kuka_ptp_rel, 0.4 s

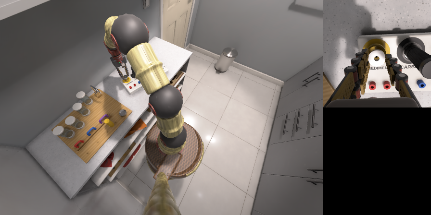R joints 22 19 28 79 0 53 -4, 617 -236 97, 0 0 -100, -32 -95 0, 33. Torso joints 174. Base. Camera 13 136 795, 25 -38 -89, -83 -55 0

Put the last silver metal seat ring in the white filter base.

PTP_REL {A1 -0.08, A2 -0.02, A3 0.20, A4 0.19, A5 0.00, A6 -0.36, A7 0.08}
GRIP(27.5)
